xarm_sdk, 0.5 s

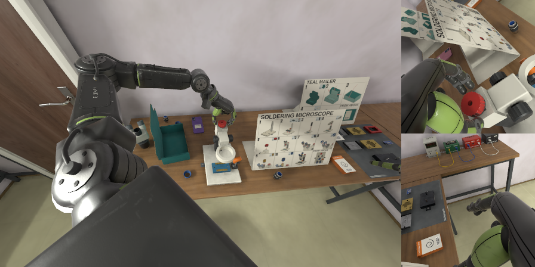R 633 -281 272, 66 17 -73, 25 -97 0, 96, tips 15 -11 123, 23 103 125, 7 105 125, -10 40 66, -21 39 59. L 466 274 235, 0 0 -100, -71 70 0, 45, tips 15 -17 124, 24 -77 125, 6 -77 126, -10 -40 66, -21 -39 59. Base. Head 43 50. Camera 80 54 668, 48 44 -76, 68 -74 0
right.set_servo_cartesian([633.1, -281.2, 272.4, -179.9, -43.0, 14.5])
right.set_gripper_position(850)
right.move_thumb(15.1, -10.7, 123.2)
right.move_index(23.0, 102.8, 125.3)
right.move_middle(6.7, 104.7, 125.4)
right.move_ring(-10.1, 40.2, 66.1)
right.move_little(-21.2, 38.7, 59.1)
left.set_servo_cartesian([465.8, 273.8, 235.4, 179.8, -0.1, -134.6])
left.set_gripper_position(397)
left.move_thumb(15.0, -17.2, 124.2)
left.move_index(24.2, -76.8, 124.9)
left.move_middle(6.3, -77.3, 125.7)
left.move_ring(-9.8, -40.0, 66.1)
left.move_little(-21.2, -39.1, 59.2)
base.move(0.0, 0.0, 0.0)
head.move(42.6, 49.6)

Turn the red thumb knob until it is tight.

right.set_servo_cartesian([633.2, -281.3, 272.1, -179.9, -43.0, 14.5])
right.move_thumb(15.3, -11.3, 123.8)
right.move_index(23.2, 104.7, 125.2)
right.move_middle(6.7, 104.8, 125.4)
right.move_ring(-10.1, 40.2, 65.8)
right.move_little(-20.8, 39.1, 58.3)
left.set_servo_cartesian([466.1, 273.3, 235.1, 180.5, -0.1, -97.7])
left.set_gripper_position(399)
left.move_thumb(14.8, -17.2, 124.2)
left.move_middle(6.3, -76.7, 125.8)
left.move_ring(-9.9, -40.0, 65.3)
left.move_little(-20.9, -39.0, 59.2)
base.move(-0.1, 0.0, 0.0)
